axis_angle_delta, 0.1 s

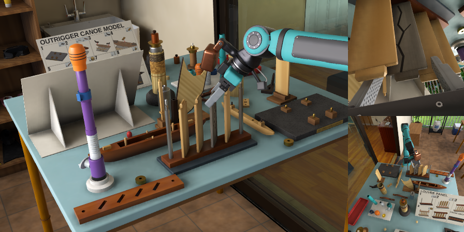R 495 412 187, 28 58 -76, -90 44 0, 81. Camera -693 697 724, 89 -12 -44, -17 -98 -7

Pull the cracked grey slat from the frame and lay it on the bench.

position: 0.0 0.0 -0.6
